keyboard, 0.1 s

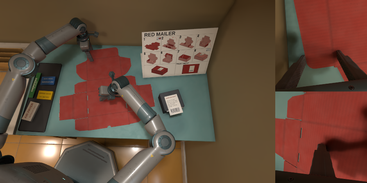R -226 943 298, -54 84 -3, 83 54 12, 0. L -325 945 626, 0 100 -3, 15 -3 -99, 83. Base. Camera 1759, 0 94 35, 100 0 0

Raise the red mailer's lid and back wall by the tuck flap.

L> r1 s1 i1 x3
